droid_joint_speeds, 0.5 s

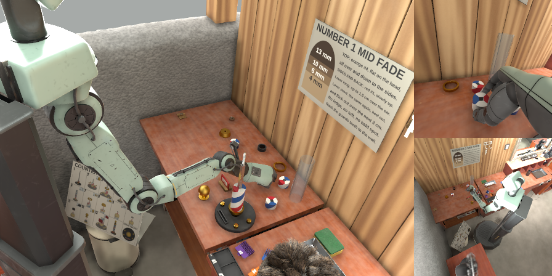R joints 25 13 79 -28 -43 70, 668 -322 807, 50 -4 -86, 24 -95 18, 25, tips 20 25 149, 20 85 150, 8 52 77, -13 50 69. Torso joints 673. Base. Camera -323 -575 1836, 68 37 -64, 51 -86 5

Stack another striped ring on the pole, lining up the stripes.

[0.00, -0.01, 0.10, 0.04, -0.08, -0.05, 0.91, 0.000, 0.000, 0.000, 0.000, 0.000, 0.000, 0.000, 0.002, 0.000, 0.000, 0.004, -0.002, 0.000, 0.000, 0.000, 0.000]
